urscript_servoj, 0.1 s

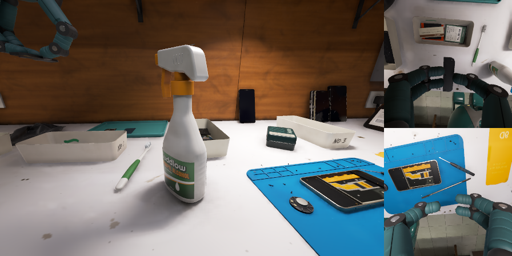R joints 66 109 -35 129 -77 82 -51, 381 -358 863, 0 -3 -100, 12 -99 3, 24, tips 0 -21 129, 12 20 131, -12 20 131. L joints 113 90 -61 117 -70 101 -26, 435 276 967, -1 1 -100, 13 -99 -2, 12, tips 0 16 129, 12 -14 131, -12 -14 131. Torso joints 361. Base. Head 3 17. Camera 185 5 927, 95 5 -30, 5 -100 0
servoj([1.1534, 1.9018, -0.6171, 2.2520, -1.3511, 1.4261, -0.8947]) # right
rq_move(206) # right
set_thumb([0.000, -0.021, 0.129]) # right
set_index([0.012, 0.020, 0.131]) # right
set_middle([-0.012, 0.020, 0.131]) # right
servoj([1.9789, 1.5637, -1.0642, 2.0419, -1.2256, 1.7675, -0.4453]) # left
rq_move(230) # left
set_thumb([0.000, 0.016, 0.129]) # left
set_index([0.012, -0.014, 0.131]) # left
set_middle([-0.012, -0.014, 0.131]) # left
set_torso([0.361])
set_base([0.000, 0.000, 0.0000])
set_head([0.0512, 0.3004])

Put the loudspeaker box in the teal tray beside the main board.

servoj([1.1527, 1.9017, -0.6179, 2.2505, -1.3511, 1.4254, -0.8964]) # right
servoj([1.9425, 1.4745, -1.1138, 1.9359, -1.3266, 1.7259, -0.4625]) # left
rq_move(255) # left
set_thumb([0.000, 0.015, 0.128]) # left
set_index([0.012, -0.012, 0.129]) # left
set_middle([-0.012, -0.011, 0.130]) # left
set_base([0.000, 0.000, -0.0001])
